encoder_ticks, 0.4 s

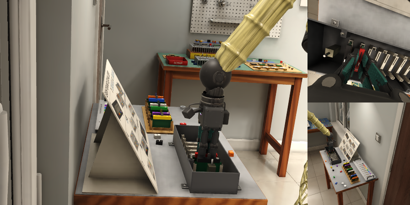R joints 129 -8 -25 108 47 -35 3, 696 -377 55, 0 0 -100, -81 -59 0, 11. Torso joints 602. Camera 1751 53 517, -83 -48 -28, -52 85 7
3519,1951,1759,3276,2578,1652,2077,11,602

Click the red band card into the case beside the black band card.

3522,1950,1758,3277,2576,1651,2078,26,603
